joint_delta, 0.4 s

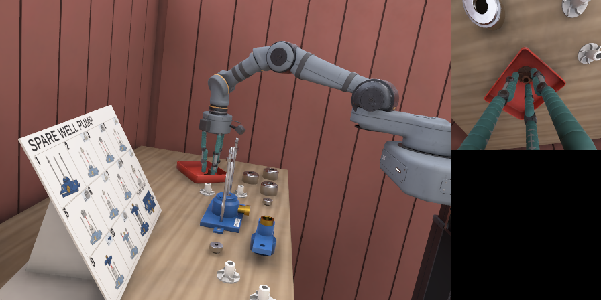R joints 24 -1 67 59 -17 63 -71, 649 -259 32, 0 0 -100, -50 87 0, 33. Torso joints 801. Base. Camera 461 1018 410, 11 -97 -23, -98 -14 13

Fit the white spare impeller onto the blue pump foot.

R500500489505498506498501
